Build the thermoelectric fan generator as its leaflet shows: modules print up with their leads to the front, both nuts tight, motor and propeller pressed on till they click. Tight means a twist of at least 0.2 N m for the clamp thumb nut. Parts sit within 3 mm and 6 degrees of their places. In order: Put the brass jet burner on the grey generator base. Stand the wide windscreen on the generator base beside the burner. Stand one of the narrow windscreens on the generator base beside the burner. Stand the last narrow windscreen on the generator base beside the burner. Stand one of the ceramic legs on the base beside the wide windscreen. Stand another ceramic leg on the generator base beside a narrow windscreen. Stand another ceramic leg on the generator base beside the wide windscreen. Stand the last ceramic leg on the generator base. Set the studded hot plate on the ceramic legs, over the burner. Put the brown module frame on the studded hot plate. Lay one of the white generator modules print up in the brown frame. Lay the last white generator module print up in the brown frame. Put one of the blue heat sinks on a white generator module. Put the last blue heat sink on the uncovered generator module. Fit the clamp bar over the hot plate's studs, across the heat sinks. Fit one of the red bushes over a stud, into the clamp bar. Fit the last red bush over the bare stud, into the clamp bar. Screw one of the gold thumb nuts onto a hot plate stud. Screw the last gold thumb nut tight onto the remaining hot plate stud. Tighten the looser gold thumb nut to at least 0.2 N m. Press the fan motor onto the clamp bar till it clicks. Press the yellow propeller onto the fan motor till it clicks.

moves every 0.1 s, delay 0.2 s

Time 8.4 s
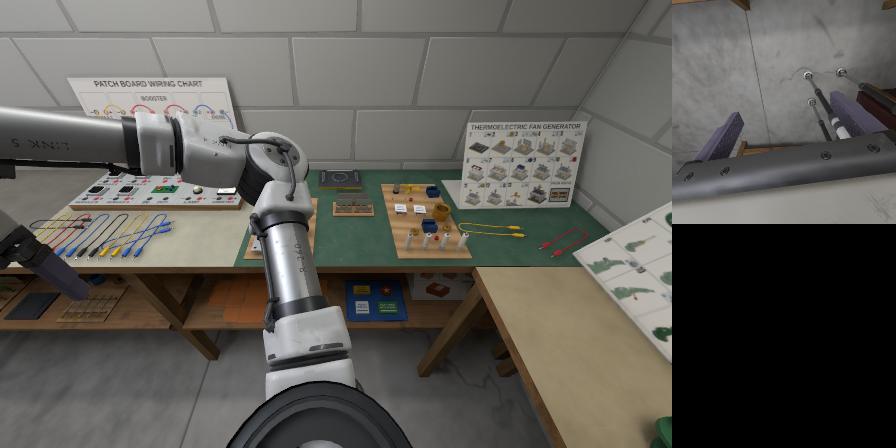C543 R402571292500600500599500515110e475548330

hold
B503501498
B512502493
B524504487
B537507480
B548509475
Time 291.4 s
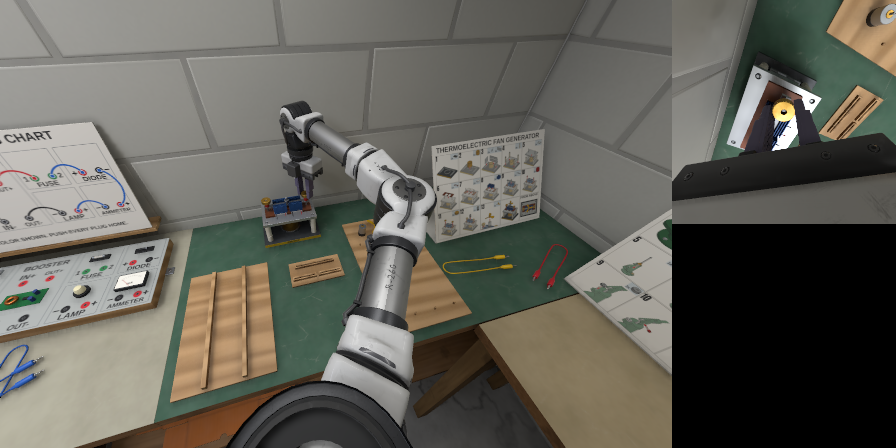C543 R479616405500600500569500428026e530567331

R500501500500551501500e501501500
R500501500500551501500
R500501500500551500500
R500501499500551500500
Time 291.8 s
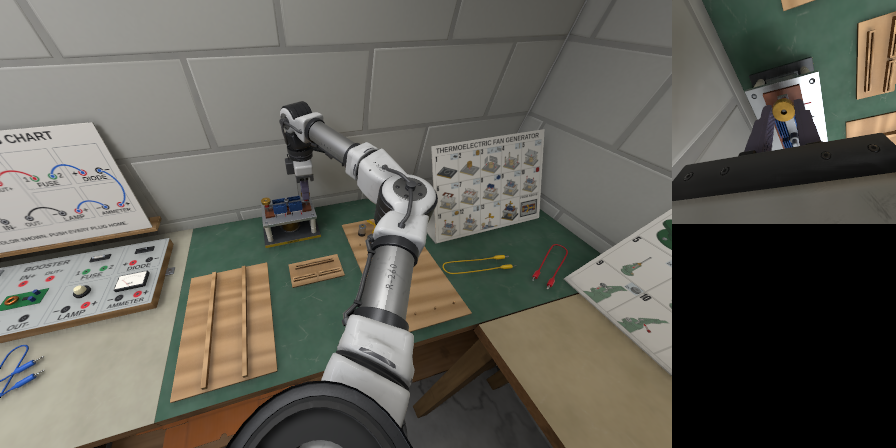C543 R479616405500600500495500400026e530567331

R500501499500541500500
R500501499500521500500
hold
hold
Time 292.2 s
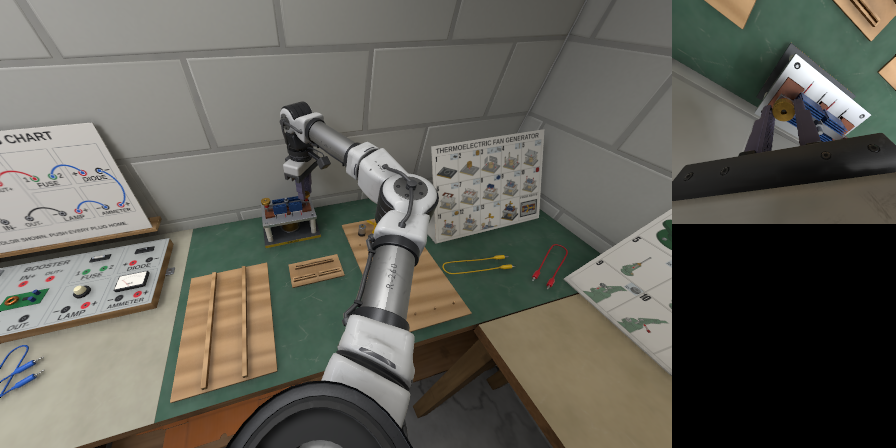C543 R479616405500600500451500413026e530567331

R500500500500500500500
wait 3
R500500500500500500514
R500500500500500500509
hold
hold
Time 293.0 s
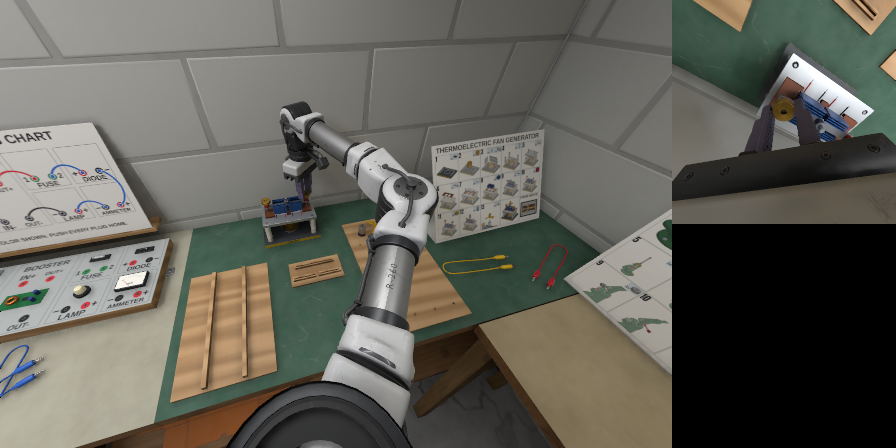C543 R479616405500600500450500413026e530567331

R500500500500498500500
R500500500500483500500
R500500500500464500500
R500500500500452499500
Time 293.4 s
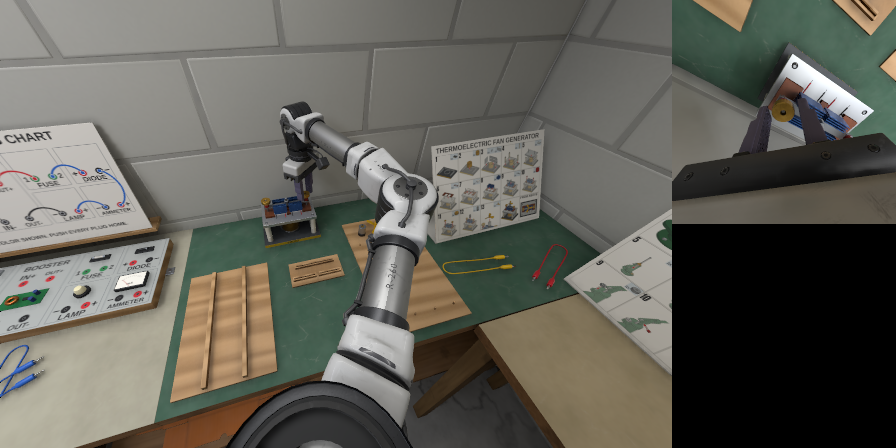C543 R479616405500600500458500409035e530567331

R500500500500449499500
R500500500500449500500
R500500500500449500500
R500500500500449500500
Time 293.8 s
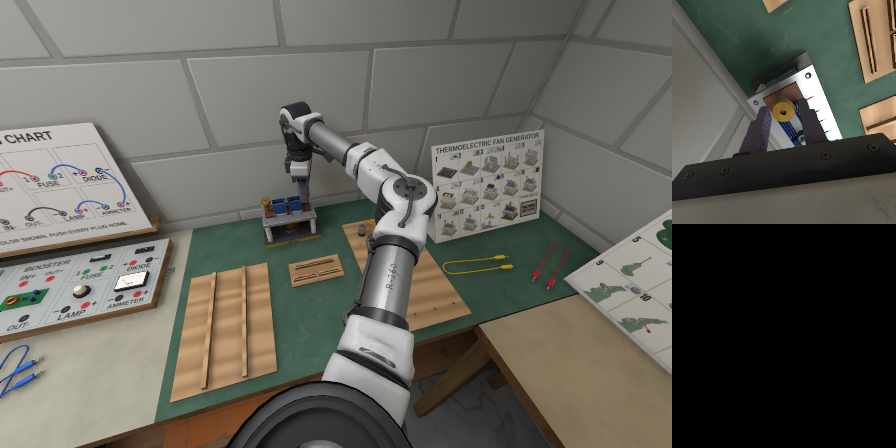C543 R479616405500600500518500402035e530567331

R500500500500449500500
R500500500500449500500
R500500500500449499500
R500500500500449499500
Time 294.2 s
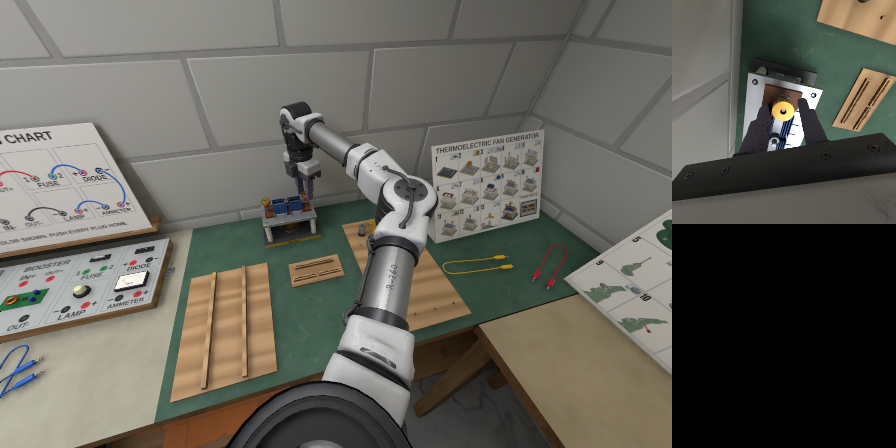C543 R479616405500600500584500446035e530568331

R500500500500449500500
R500500500499449500500
R500500500500450500500
R500500500500465500500
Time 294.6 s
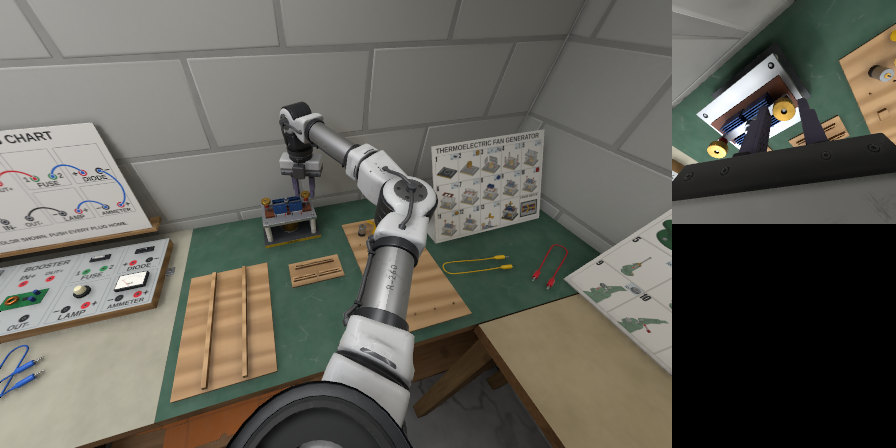C543 R479616405500600500600500507035e530568331

hold
hold
R500500500500500499500
hold
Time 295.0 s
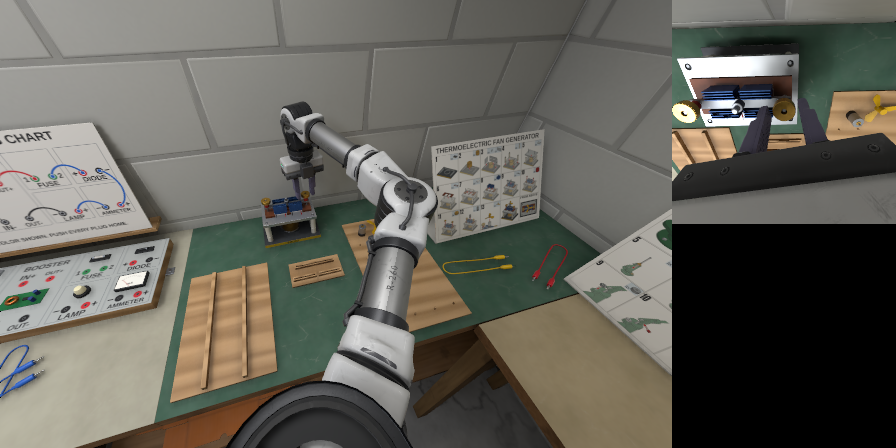C543 R479616405500600500589500545035e530568331

R500500500500500500486
hold
hold
hold
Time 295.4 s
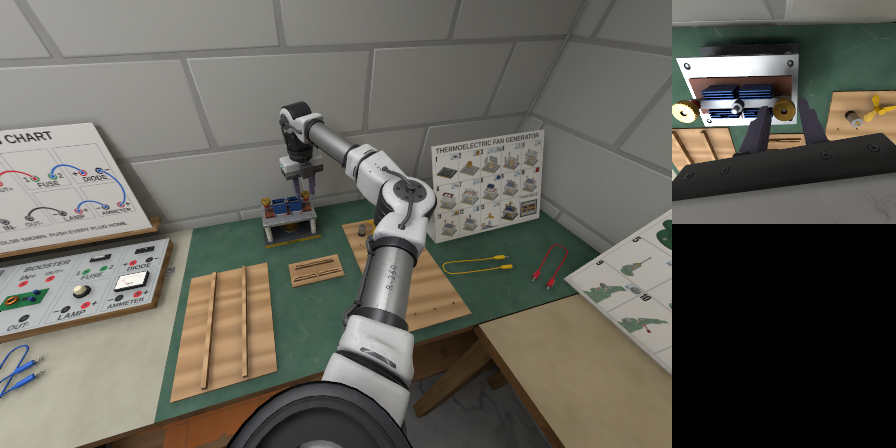C543 R479616405500600500589500545035e530568331

hold
hold
R500500500500501500500
R500500500500516500500
R500500500500536500500
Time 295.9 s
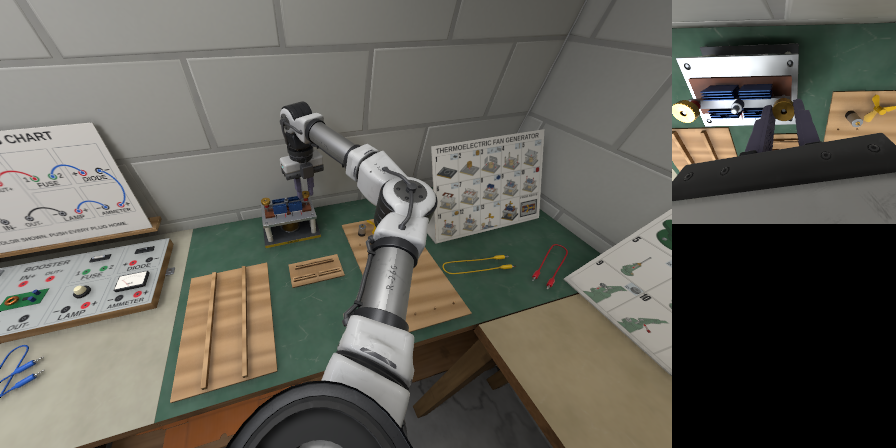C543 R479616405500600500589500545025e530568331

R500500500500548500500
R500500500500551500500
R500500500500551500500
R500500500500551500500
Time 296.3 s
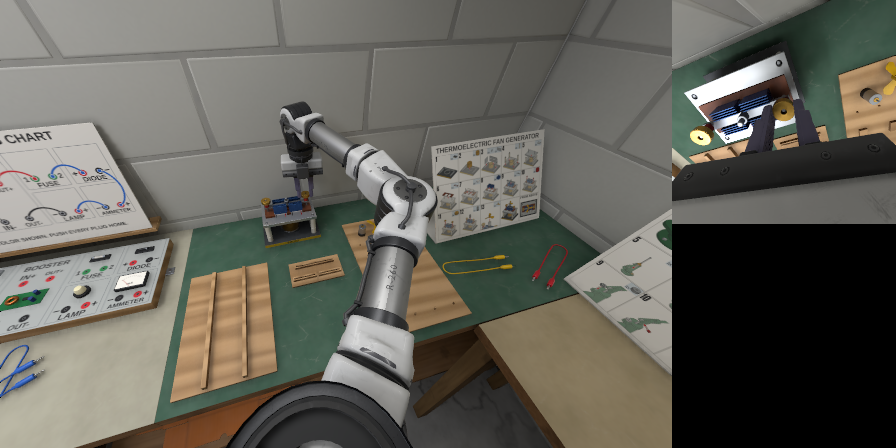C543 R479616405500600500600500496025e530568331

R500501500500551500500e500502500
R500501501500551500500
R500501501500551500500
R501501500500551500500
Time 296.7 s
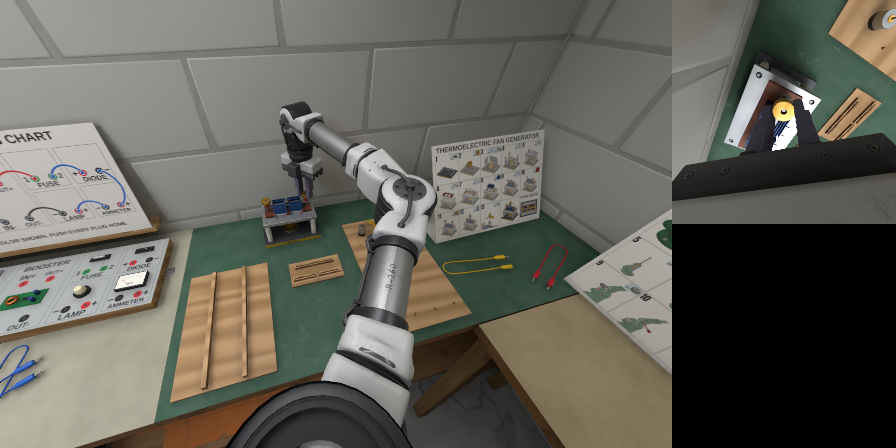C543 R479616405500600500572500431025e530568331

R501501500501551500500
R501501500501551500500
R501501500500551500500
R501501500500550500500
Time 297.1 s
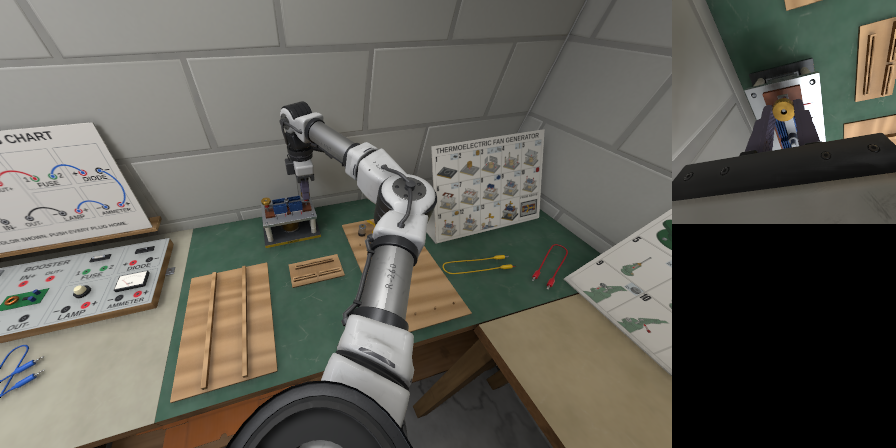C543 R479616405500600500508500400024e530567331

R501501500500535500500
R501501500500515500500
R501501500500503500500
hold
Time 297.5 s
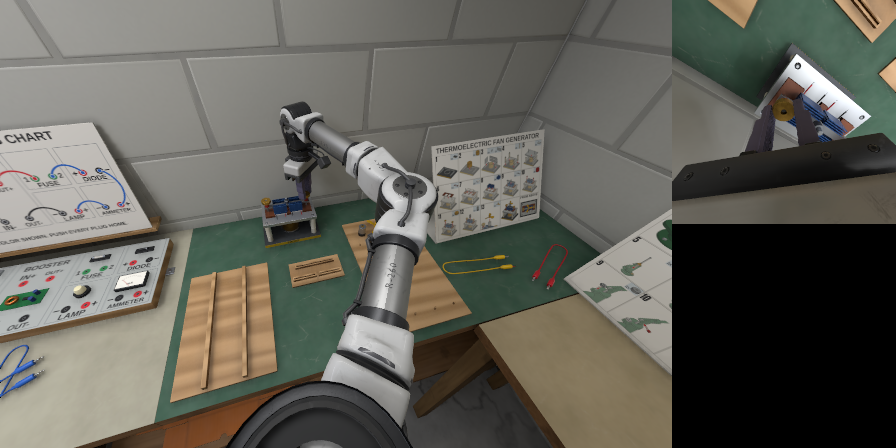C543 R479616405500600500452500412024e530566331

R501501500500500500514
R501501500500500500510
hold
R500500500
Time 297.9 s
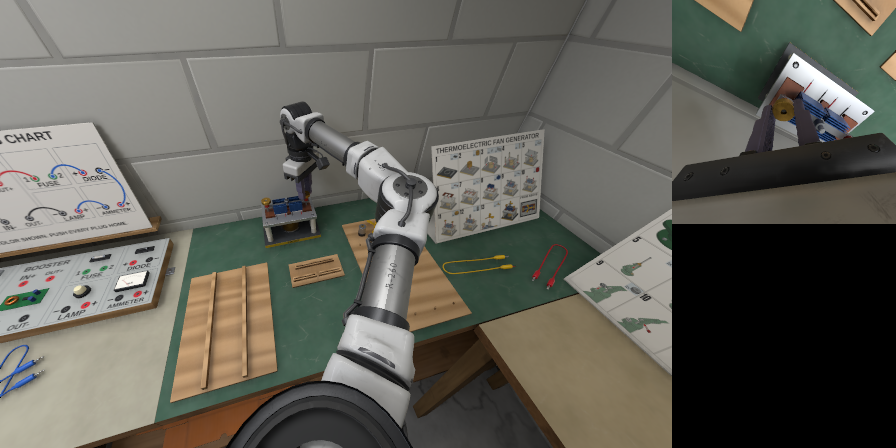C543 R479616405500600500451500413031e530566331

R499499500500498500500
R499499500500483500500
R499500500500464500500
R500500500500452500500
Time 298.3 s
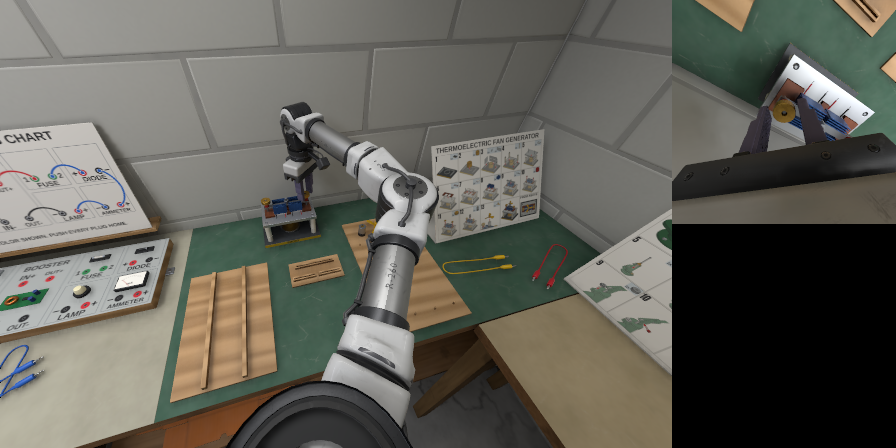C543 R479616405500600500459500409034e530566331

R500500500500449500500
R500500500500449500500
R500500500500449499500
R500500500500449499500
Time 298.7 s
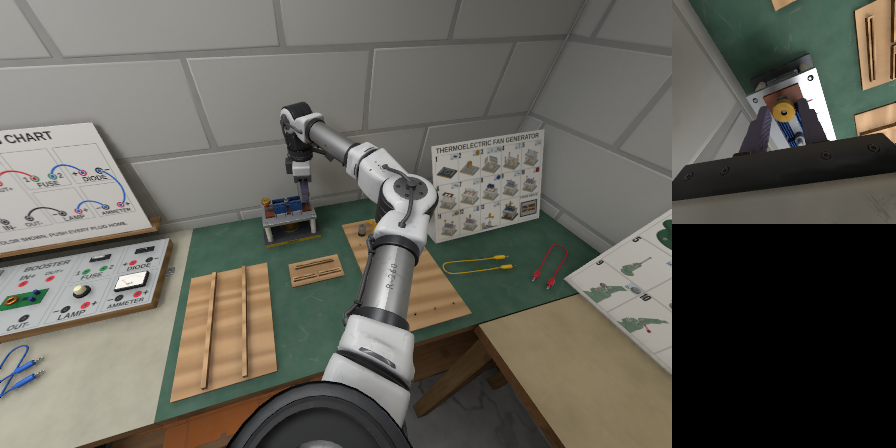C543 R479616405500600500527501404034e530567331

R500500499500449500500
R500500499499449500500
R501500500500449500500
R500500501500449500500
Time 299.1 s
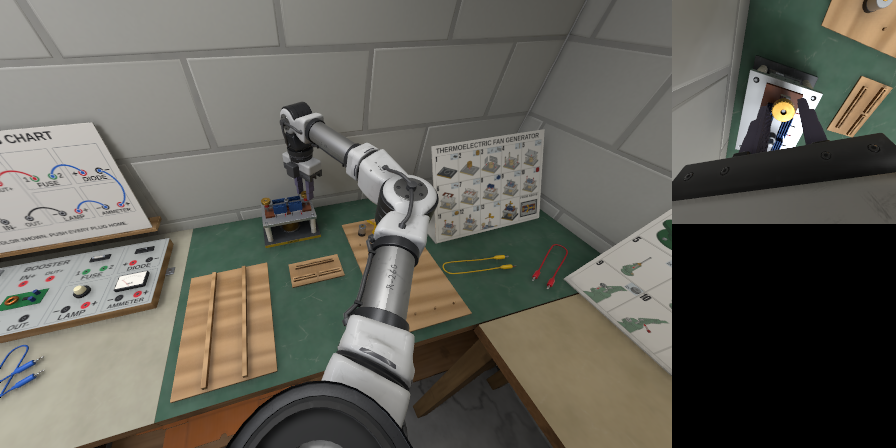C543 R479616405500600500584500446034e530567331

R500500500500450500500
R500500500500450499500
R500500500500450499500
R500500500500465500500
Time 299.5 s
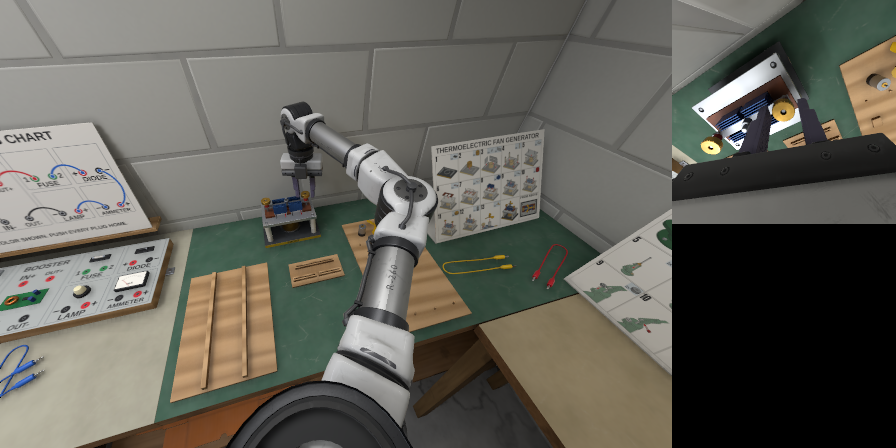C543 R479616405500600500597500524034e530568331

R500500500500485500500
R500500500500497500500
hold
R500500500500500500486
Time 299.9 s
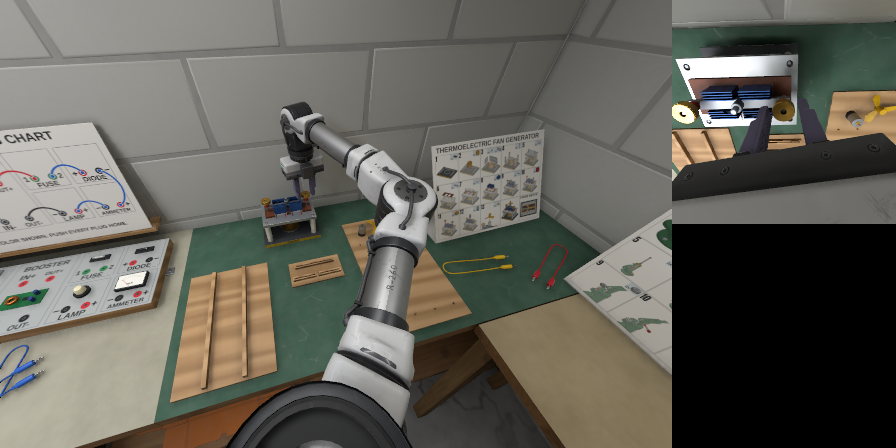C543 R479616405500600500589500545034e530568331

hold
hold
hold
hold
hold
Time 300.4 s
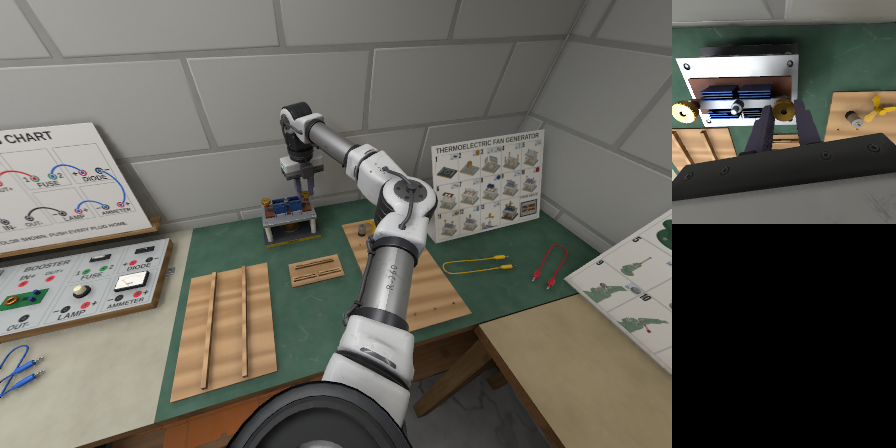C543 R479616405500600500589500545025e530568331

R500500500500502500500
R500500500500517500500
R500500500500536500500
R500500500500547500500e500502500
R500500500500550500500
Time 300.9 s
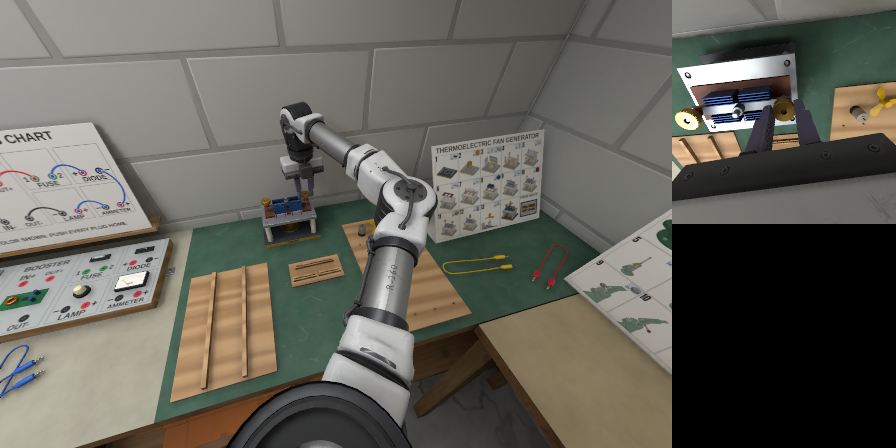C543 R479616405500600500597500522025e530568331

R500501500500551500500
R500501500500551500500
R500501500500551500500
R500501500500551500500
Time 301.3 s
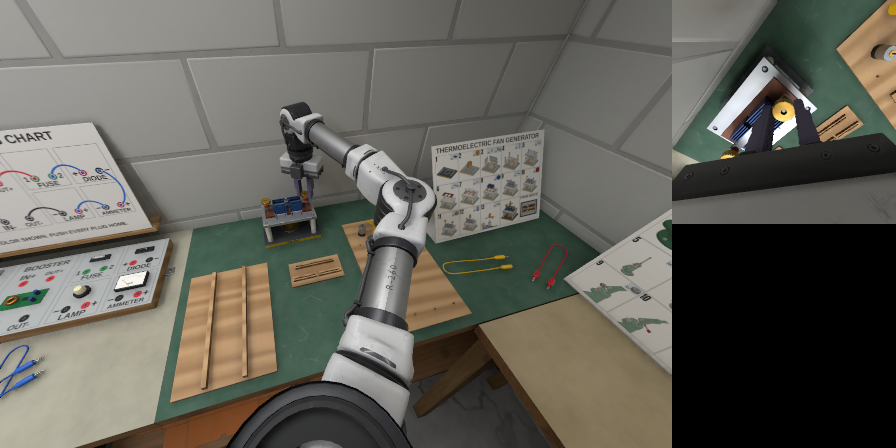C543 R479616405500600500583500445025e530568331

R500501500500551500500
R501501500500551500500
R501501500501551500500
R500501500501551500500
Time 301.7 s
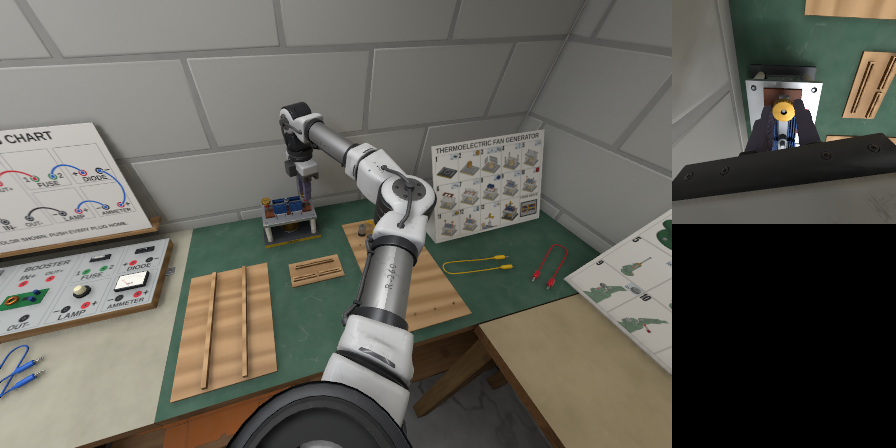C543 R479616405500600500534500406025e530567331

R500501500500551500500
R500501500500550501500
R500501500500535500500
R500501500500516500500
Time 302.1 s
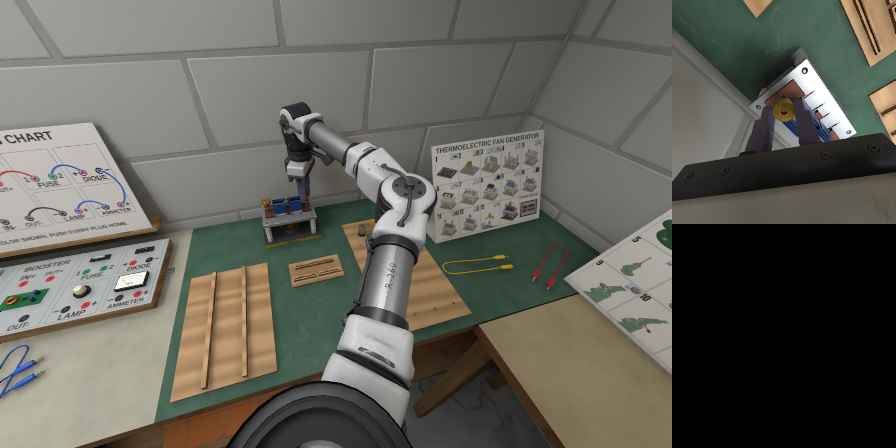C543 R479616405500600500464500407025e530566331

hold
hold
R500500499500499500514
R500500499500499500510
